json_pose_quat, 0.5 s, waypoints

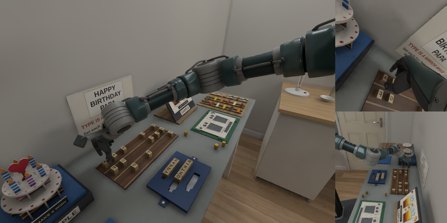R 677 -83 855, 0 0 -100, 93 -37 0, 22, tips 15 21 125, 15 72 125, 6 44 74, -10 40 66, -22 39 60. Base. Camera 344 265 1284, 24 -84 -49, -96 -28 1
{"arm": {"position": [0.677, -0.083, 0.855], "rotation": [0.001, 0.829, 0.559, -0.001], "gripper": 0.022, "thumb": [0.015, 0.021, 0.125], "index": [0.015, 0.072, 0.125], "middle": [0.006, 0.044, 0.074], "ring": [-0.010, 0.040, 0.066], "little": [-0.022, 0.039, 0.060]}, "base": [0.000, 0.000, 0.000]}

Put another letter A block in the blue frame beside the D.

{"arm": {"position": [0.679, -0.081, 0.834], "rotation": [-0.004, 0.827, 0.563, 0.002], "gripper": 0.016, "thumb": [0.015, 0.025, 0.125], "index": [0.015, 0.068, 0.125], "middle": [0.006, 0.044, 0.075], "ring": [-0.010, 0.040, 0.067], "little": [-0.021, 0.039, 0.060]}}
